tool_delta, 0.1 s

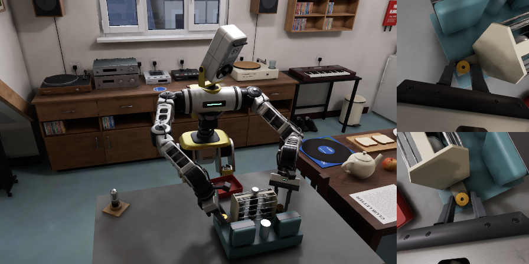R 101 780 806, 50 87 0, 1 0 -100, 33. L 329 781 869, -16 87 -47, -94 0 33, 33. Base. Camera 856, 1 47 88, 100 -1 0

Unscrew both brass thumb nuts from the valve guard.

R500498500485500526500 L500498500485500526505 B500500500
